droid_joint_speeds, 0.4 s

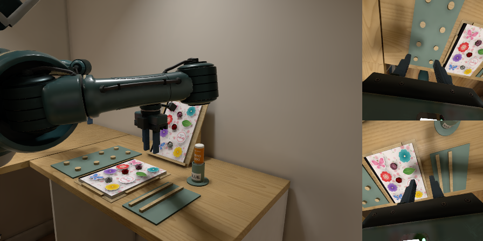R joints 97 35 -100 104 -86 83 -110, 445 -118 126, 2 1 -100, -3 -100 -1, 34. L joints 101 55 -96 112 -83 90 -124, 420 231 171, 0 -1 -100, -1 -100 1, 57. Torso joints 369. Base. Camera -149 -717 419, 76 61 -23, 63 -78 2

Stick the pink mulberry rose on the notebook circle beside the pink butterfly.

[0.21, 0.60, 0.06, 0.37, 0.13, 0.20, -0.28, 0.69, 0.01, 0.00, 0.01, 0.00, 0.01, 0.01, 0.00, 0.48, -0.005, 0.000, 0.000, 0.000]
